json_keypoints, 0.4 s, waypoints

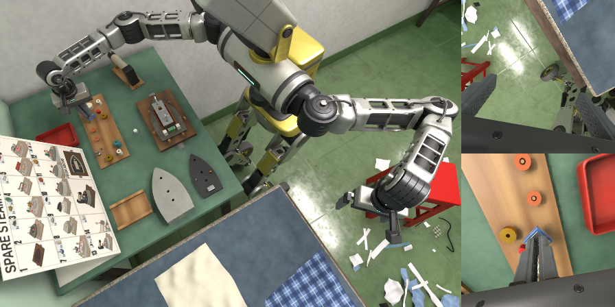R 561 -383 55, 0 -1 -100, 98 -19 0, 4. L 90 479 147, 0 0 -100, 57 -82 0, 110. Base. Camera 463 395 863, -25 -35 -90, -79 61 -1
{"right": {"points": [560.9, -382.5, 175.4, 548.9, -380.9, 55.4, 572.9, -385.5, 55.4]}, "left": {"points": [90.0, 479.3, 266.6, 127.0, 425.8, 146.6, 52.5, 532.4, 146.5]}, "base": [0.0, 0.0, 0.000]}

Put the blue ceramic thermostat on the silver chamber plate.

{"right": {"points": [447.7, -293.1, 206.8, 438.7, -288.7, 86.8, 456.6, -297.6, 86.8]}, "left": {"points": [89.8, 479.3, 266.6, 126.9, 425.8, 146.7, 52.3, 532.3, 146.6]}}
